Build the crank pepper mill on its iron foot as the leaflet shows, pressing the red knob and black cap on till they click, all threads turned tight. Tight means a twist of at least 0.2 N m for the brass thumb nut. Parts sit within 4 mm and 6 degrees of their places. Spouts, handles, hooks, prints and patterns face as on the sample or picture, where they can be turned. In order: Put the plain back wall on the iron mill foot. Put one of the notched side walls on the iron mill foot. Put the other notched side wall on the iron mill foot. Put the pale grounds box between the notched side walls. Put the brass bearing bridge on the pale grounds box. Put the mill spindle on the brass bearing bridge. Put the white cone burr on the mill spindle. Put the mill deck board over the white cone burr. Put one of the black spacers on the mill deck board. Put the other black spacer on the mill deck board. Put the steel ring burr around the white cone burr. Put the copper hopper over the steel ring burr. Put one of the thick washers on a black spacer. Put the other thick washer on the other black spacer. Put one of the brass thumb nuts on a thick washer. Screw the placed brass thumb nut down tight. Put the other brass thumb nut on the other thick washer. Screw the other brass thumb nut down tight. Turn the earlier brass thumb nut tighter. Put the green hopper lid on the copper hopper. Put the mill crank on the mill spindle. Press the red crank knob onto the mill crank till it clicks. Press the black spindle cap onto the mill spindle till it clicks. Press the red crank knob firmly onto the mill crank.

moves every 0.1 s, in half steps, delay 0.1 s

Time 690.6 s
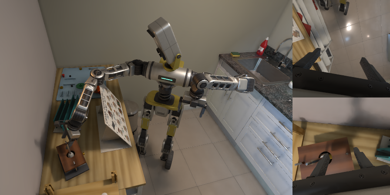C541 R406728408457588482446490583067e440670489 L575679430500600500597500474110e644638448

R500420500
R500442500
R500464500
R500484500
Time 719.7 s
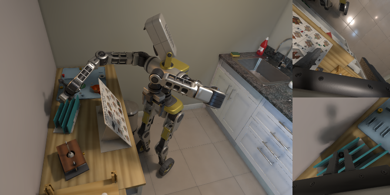C541 R374725488442579519532500595016e437667541 L524679434500600500571500430110e593638416

B500500508
B500500522
R502498498 B500500538
R501498496 L504500497 B500500553
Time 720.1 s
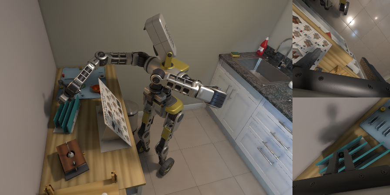C541 R375725483441579517529501596016e437667538 L526679433500600500573500432110e596638417

R502498496 B500500563
B500500568
R502500498 B500500568
B500500564
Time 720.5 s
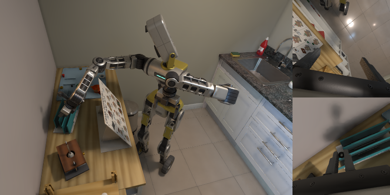C541 R386725451439579507512500599016e438667516 L544679429500600500584500445110e615638425

B500500556
R498500502 B500500543
R497502504 B500500527
L498500502 B500500511
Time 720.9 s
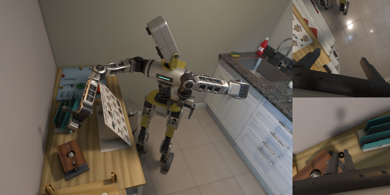C541 R402725423438579497495500600016e442667496 L561679428499600500592500460110e632638436

R497500503 L496500501
R497500503
hold
hold
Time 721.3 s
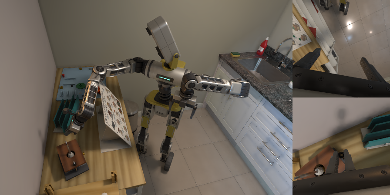C541 R404725421439579495493500600016e442667494 L562679428500600500592500462110e633638438

R500500500500498500500
R500498498500486500500
R501496494500472500500
R501496494500466500500
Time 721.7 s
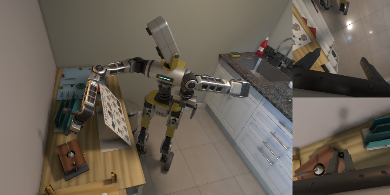C541 R404725421439579491486500599016e441667496 L563679428500600500592500462110e633638438

R501496494500464500500
R504496493500464500500
R504494493500464500500
R504494493500464500500
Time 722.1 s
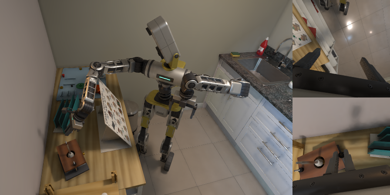C541 R404724419443579476461500592016e436666503 L563679428500600500592500462110e633638438

R503496495500464500500
R503496495500464500500
R503496495500464500500
R503496495500464500500
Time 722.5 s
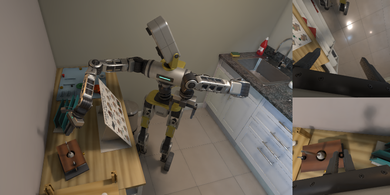C541 R405723418452579462438500578016e433666509 L563679428500600500592500462110e633638438

R505496495500464500500
R505496495500464500500
R505498495500464500500
R505506495500466500500
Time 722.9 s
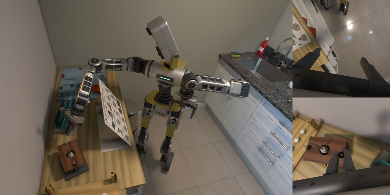C541 R406722417463579450419500559016e431667515 L563679428500600500592500462110e633638438

R503514497500472500500
R502516499500484500500e499500504
R502514500e500496498
R502508499e500502498
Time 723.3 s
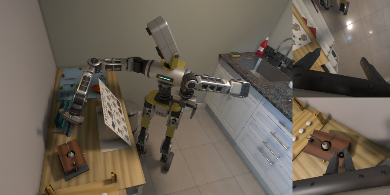C541 R407725417472579445411500545016e430668517 L562679428500600500592500462110e633638438

Re500502498
hold
hold
R497504495
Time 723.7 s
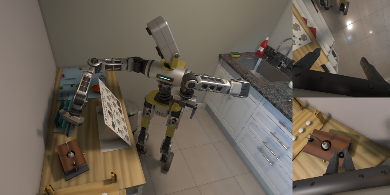C541 R407725416472579445411500545016e430668517 L563679428500600500592500462110e633638438

R493508488
R492512484498500501500
R490512483
R490512483498500501500
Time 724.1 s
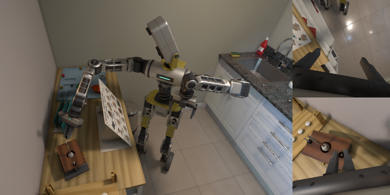C541 R406727414472578444411500545016e431669515 L563679428500600500592500462110e633638438

R492514484
R494512488
R499510496
R500510500
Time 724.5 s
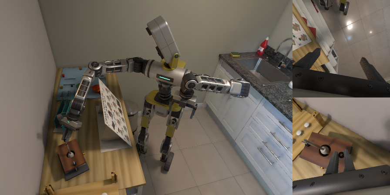C541 R404730411472578444411500545016e432671511 L563679428500600500592500462110e633638438

R500510502
hold
R498502500
hold
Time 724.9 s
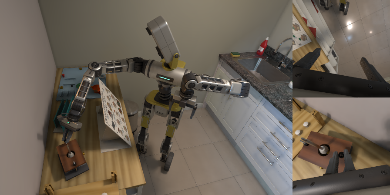C541 R404731411471578444411500545016e432672511 L563679428500600500592500462110e633638438

R500500500
hold
R500508500
R500514500
R500522500
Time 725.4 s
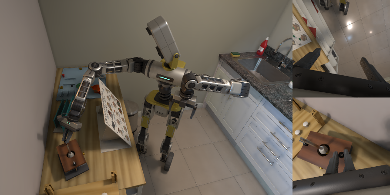C541 R404732411471578444411500545016e432672511 L563679428500600500592500462110e633638438

R500524500
R500522500
R500516500
R500512500
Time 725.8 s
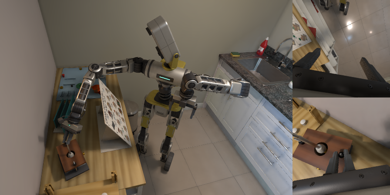C541 R404737411471578444411500545016e432674510 L563679428500600500592500462110e633638438

R500510500
hold
hold
R500502500500500500511
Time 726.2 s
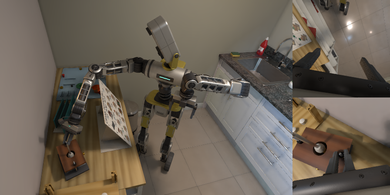C541 R404738411471578444411500545016e432675510 L563679428500600500592500462110e633638438

hold
hold
hold
hold
R500484500
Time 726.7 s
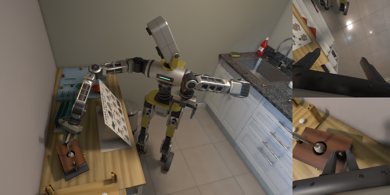C541 R404739411471578444411500545027e432675510 L563679428500600500592500462110e633638438

R500458500
R500438500
R502438500
R500454500
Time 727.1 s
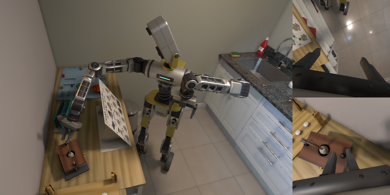C541 R404729411471577444411500545027e432672511 L563679428500600500592500462110e633638438

hold
hold
hold
B500500497
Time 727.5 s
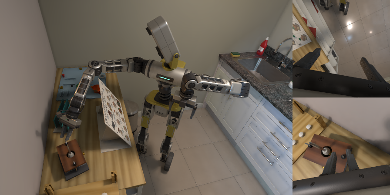C541 R404725411471578444411500545027e432670512 L563679428500600500592500462110e633638438

B500500488
R500500500 B500500476
R498500502 B500500464
R497500504 L498500502 B500500454
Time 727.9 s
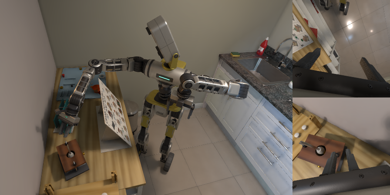C541 R399725419469578445413500549027e431670516 L558679428500600500591500458110e630638435

B500500445
L498500500 B500500437
R498500502 L498500500 B500500430
R498500502500502500500 B500500425
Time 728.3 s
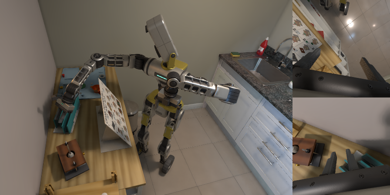C541 R382725448460578451423500563027e431670537 L540679429500600500582500443110e614638425

B500500421
B500500420
B500500421
B500500425
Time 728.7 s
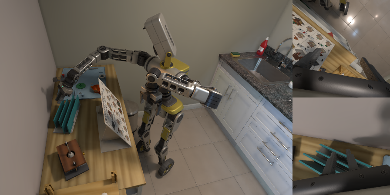C541 R368725491449578462440500580027e436670566 L518679436500600500566500425110e588638415

B500500429
B500500435
B500500442
B500500452
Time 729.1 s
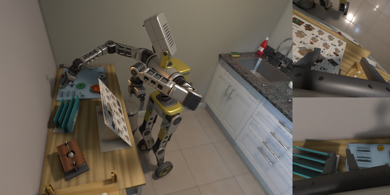C541 R364725531443577473458500591027e446670591 L499679446500600500550500413110e563638411

R501500497 B500500462
B500500473
R500500496 L502500499 B500500485
R500500496500498500500
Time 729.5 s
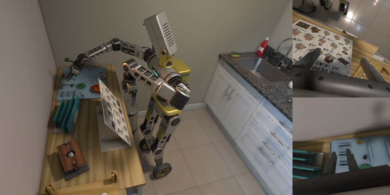C541 R365725550440578480467500595027e455670603 L491679453500600500540500409110e549638411

L501500497
hold
hold
hold
R508504509500494500500
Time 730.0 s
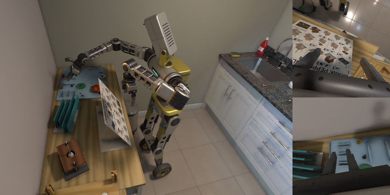C541 R365725550440577479467500594027e455670604 L491679453500600500540500408110e549638411

R518508519501486497500
R532514534502476496500
R542518547502468496504
R549520555502462496500
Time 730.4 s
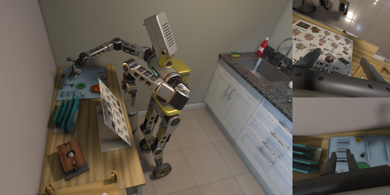C541 R369727554444579474458499591027e458671609 L491679452500600500540500408110e549638411

R549520555503462494511
R550520554503462494500
R550522554504460495516
R550522557505460497500
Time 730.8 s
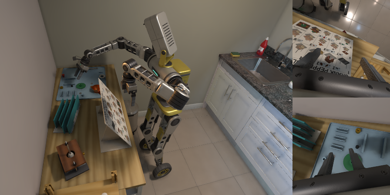C541 R379731566456581462435500576042e466674622 L491679453500600500540500408110e549638411

R550520557505462497510
R551522556507462496500
R550522557507462496503
R550520557505462497500
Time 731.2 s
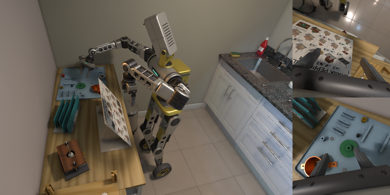C541 R390736578469584454416499555068e473676629 L491679453500600500540500408110e549638411

R551520558505460497500
R551522558505460497500
R549522559506462499500
R551520558506462499500
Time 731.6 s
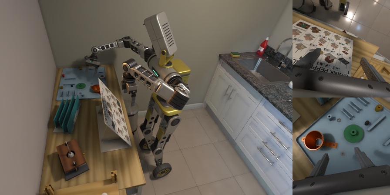C541 R401740590485586451404500529071e478677633 L491679453500600500540500408110e549638411

R549520559506462499500
R549522559506462499500
R549524559507462500500
R546528554507464500500
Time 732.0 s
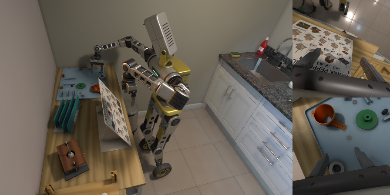C541 R412744603499588453400499501071e481677636 L491679453500600500540500408110e549638411

R540530548506470499500
R525526530503482498500
R506520510
R499510498
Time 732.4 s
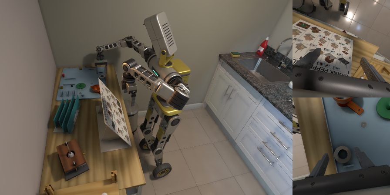C541 R420750612509590457402500481071e483678637 L491679453500600500540500408110e549638411

hold
R500500500
hold
R500502500
R498510501
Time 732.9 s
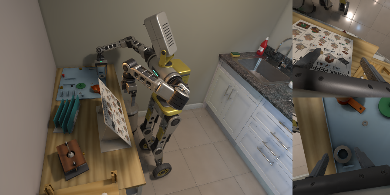C541 R420751612509590457402500480071e483678637 L491679453500600500540500408110e549638411

R498520501
R498524501
R500522500
R500518500
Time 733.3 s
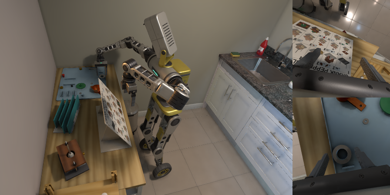C541 R419755613509590457402500480071e481679636 L491679453500600500540500408110e549638411

R498512501
hold
R500502500
R502500499501500502460
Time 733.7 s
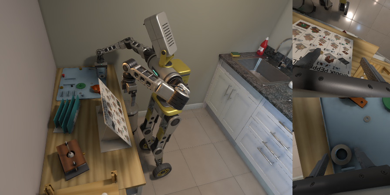C541 R419758613509590457402500480071e481680635 L491679453500600500540500408110e549638411

R502500499501500502460
R500500500500500500460
R498500501500500500490
R498500501500500500490
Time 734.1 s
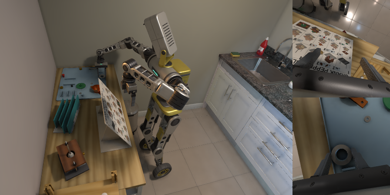C541 R419758612508590457402500480054e481680636 L491679453500600500540500408110e549638411

R500500500500500500490
hold
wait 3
R500478500
R500452500
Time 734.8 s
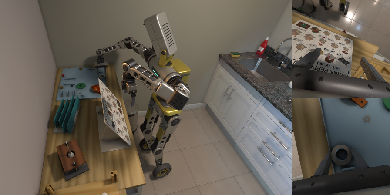C541 R419758613508590457402500480054e481680636 L491679453500600500540500408110e549638411

R500424500
R500408500
R500408500
R500420500
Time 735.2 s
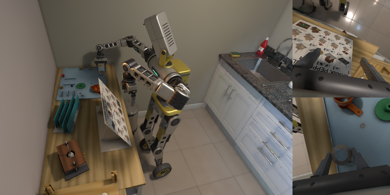C541 R419744613508590457402500480054e485677638 L491679453500600500540500408110e549638411

R500442500
R500464500
R502484499
hold
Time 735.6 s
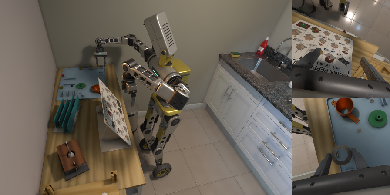C541 R419731613508590457402500480054e486675639 L491679453500600500540500408110e549638411

R500500500
hold
hold
B500500505
B500500513
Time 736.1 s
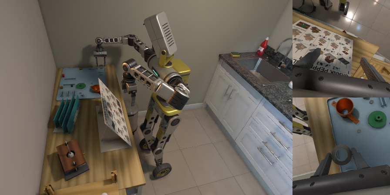C541 R419730613508590457402500480054e487675639 L491679453500600500540500408110e549638411

B500500523
R499498498 B500500533
L502500499 B500500542
R498498496 B500500550
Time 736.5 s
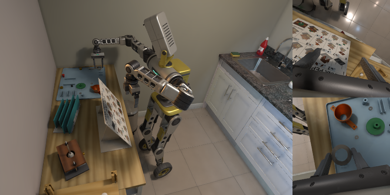C541 R414730604511590458403500474054e480675635 L496679449500600500546500411110e556638411

B500500557
L501500497 B500500564
B500500570
L502500499 B500500575
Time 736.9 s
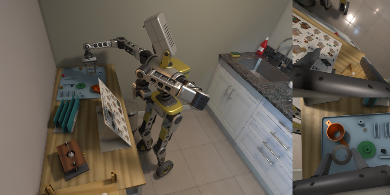C541 R404730579518590460409500459054e463675620 L510679439500600500560500420110e576638412

B500500579
R502500498 B500500581
B500500582
B500500583
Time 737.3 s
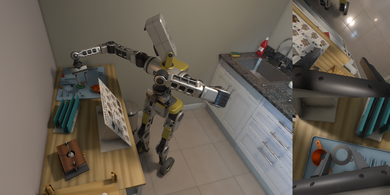C541 R396730542527590465421500439054e445675596 L532679431500600500577500436110e602638419

B500500582
B500500580
B500500577
R500498502 B500500573
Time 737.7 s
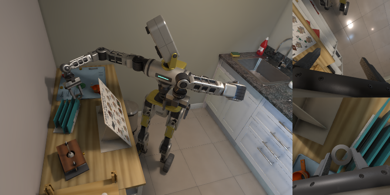C541 R398730502534590473438500421054e432675567 L557679428500600500590500456110e628638433

B500500567
B500500561
B500500554
B500500546
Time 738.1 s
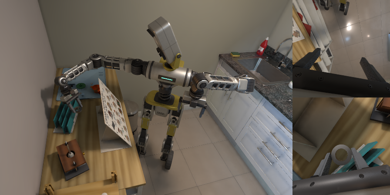C541 R407730471539590481455500411054e427675541 L577679430500600500597500475110e645638450

R499500502 B500500537
L498500499 B500500528
B500500519
R499498502 B500500509
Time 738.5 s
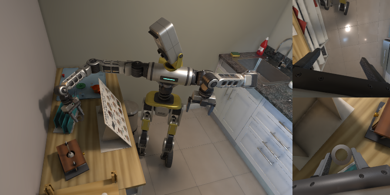C541 R414730454541590485466500406054e426675525 L589679433500600500599500487110e654638460

R498498504
hold
hold
L500500500
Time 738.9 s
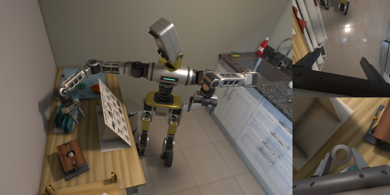C541 R415730452541590486467500405054e426675524 L590679433500600500599500488110e655638462

hold
hold
R490496492500506500500
R478492481500514500500
R461484467500524500500
